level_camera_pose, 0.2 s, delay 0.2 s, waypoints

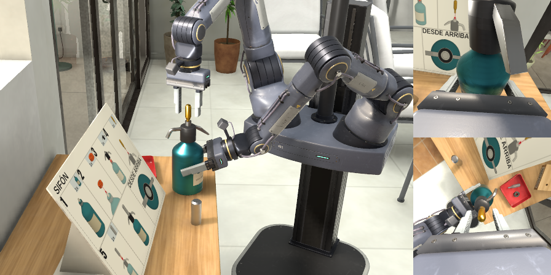R -37 522 1271, 0 100 0, -93 0 37, 48. L -42 690 1270, -93 36 -3, -3 0 100, 89. Base. Camera 773, 1 43 90, 100 -3 0
R491630568500600500407500537048 L490673568407536497497500600089 B500500500

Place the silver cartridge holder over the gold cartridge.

L490674568407537497496500600078 B500500501
